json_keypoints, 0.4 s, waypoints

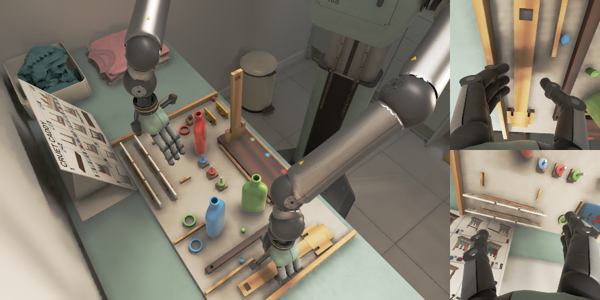R 627 -301 207, 1 0 -100, 0 100 0, 126, tips 0 -75 145, 23 74 147, 0 74 147, -23 74 147. L 666 140 55, 1 3 -100, -37 -93 -3, 53, tips 0 36 145, 23 -35 147, 0 -35 147, -23 -35 147. Base. Camera 978 204 949, -48 -36 -80, -59 81 -1
{"right": {"points": [626.1, -300.3, 327.3, 627.1, -373.6, 207.4, 627.2, -227.5, 207.1], "thumb": [0.0, -75.3, 145.1], "index": [23.0, 73.7, 146.7], "middle": [0.0, 73.7, 146.7], "ring": [-23.0, 73.7, 146.7]}, "left": {"points": [664.6, 136.2, 175.4, 652.5, 105.6, 54.3, 680.0, 173.5, 56.5], "thumb": [0.0, 36.1, 145.1], "index": [23.0, -34.9, 146.9], "middle": [0.0, -34.8, 146.8], "ring": [-23.0, -34.8, 146.7]}, "base": [0.0, 0.0, 0.000]}

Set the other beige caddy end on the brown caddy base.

{"right": {"points": [627.6, -300.2, 313.9, 627.4, -373.4, 194.0, 627.4, -227.3, 193.8], "ring": [-23.0, 73.6, 146.8]}, "left": {"points": [664.5, 136.9, 162.0, 652.5, 106.1, 40.9, 680.0, 174.2, 43.1], "thumb": [0.0, 35.8, 145.2], "index": [23.0, -34.7, 147.0], "middle": [0.0, -34.6, 146.8], "ring": [-23.0, -34.6, 146.7]}, "base": [0.0, 0.1, 0.001]}
